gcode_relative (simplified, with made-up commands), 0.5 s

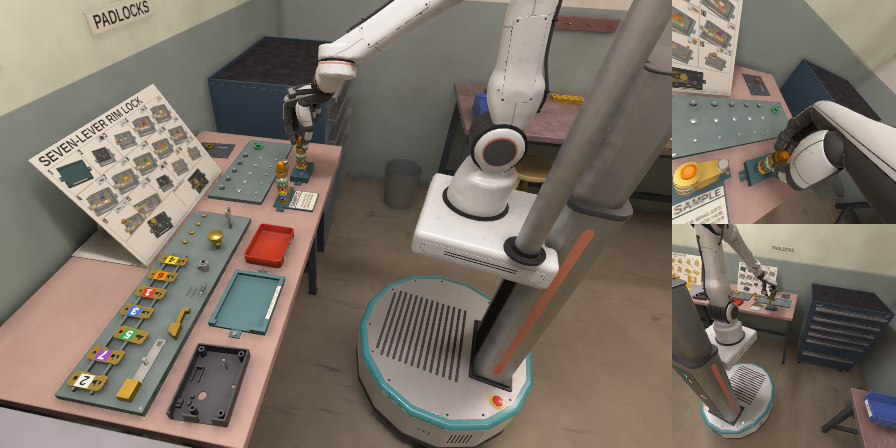R 573 -4 948, 3 -2 -100, 83 -55 4, 19, tips 21 46 176, 34 86 177, 9 88 178, -15 61 80, -31 60 72. Base. Camera 148 850 1443, 26 -72 -65, -93 -36 3

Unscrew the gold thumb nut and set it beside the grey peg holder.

G91 G1 X0.4 Y0.7 Z6.6 A0.0 B0.0 C0.0 S4.5
